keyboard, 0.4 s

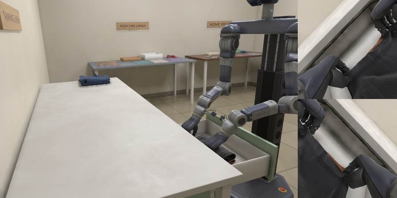R 229 622 1230, -1 100 0, -83 0 -55, 1, tips 13 36 124, 22 51 126, 4 52 127, -14 50 122, -28 50 109. L 300 622 1040, 0 100 0, 99 0 13, 0, tips 18 -38 124, 21 -53 126, 6 -51 126, -13 -48 122, -28 -50 109. Base. Camera 1301, -1 28 96, 100 3 0

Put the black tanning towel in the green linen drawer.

R> a4 r1 s2 z49 thumb -3 -50 13 index 1 40 7 middle -1 32 3 ring 1 20 -1 little 1 22 0 L> a4 z52 thumb -4 51 14 index 1 -41 5 middle -1 -33 3 ring -1 -24 0 little 1 -21 -1
